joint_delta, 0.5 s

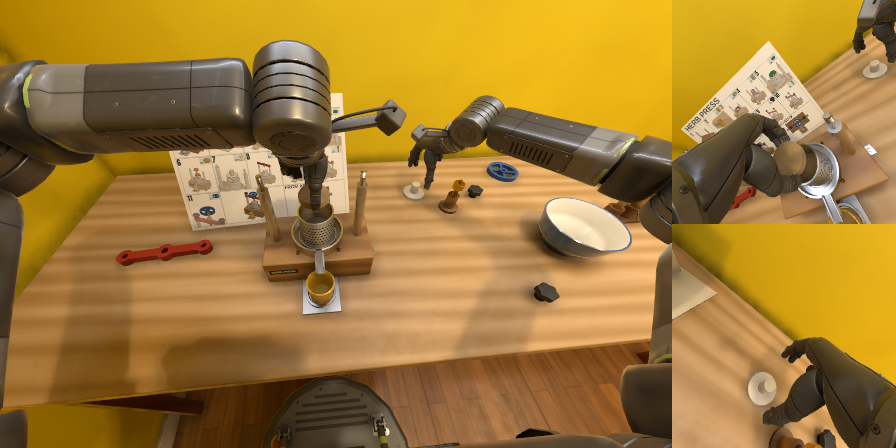R joints 101 49 -102 83 74 -53 38, 625 -290 81, 0 0 -100, 100 7 0, 85, tips 14 -3 125, 24 97 125, 7 97 125, -10 40 66, -22 39 60. L joints 112 20 -86 113 73 -97 94, 431 4 202, 0 1 -100, -100 -6 0, 49, tips 15 -12 125, 24 -76 125, 7 -77 125, -10 -43 56, -22 -42 50. Torso joints 262. Base. Head -5 45. Camera 107 -9 488, 65 -6 -76, -8 -100 0

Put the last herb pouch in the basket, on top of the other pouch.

R500501500499501500498501t500500500i500500500m500500500r500500500l500500500 L486501490510482506511485t501490499i499505499m500504499r500500500l500500500 B500500500 E499500
